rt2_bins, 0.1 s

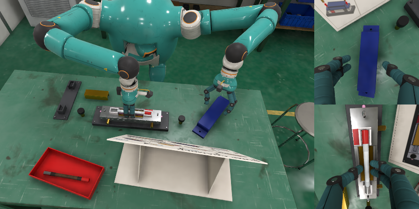R 512 1 74, 1 -1 -100, 100 0 1, 15, tips 0 -16 145, 12 16 147, -12 16 147. L 458 357 77, 33 -5 -94, -55 -82 -15, 74, tips 0 46 145, 12 -45 147, -12 -45 147. Base. Camera 971 96 757, -59 1 -81, -6 100 6

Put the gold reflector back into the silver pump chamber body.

0 125 123 136 130 128 128 199 128 121 128 128 135 128 128 134 128 128 128 128 128 128 128 104 128 128 128 128 128 128 128 128 128 128 128 128
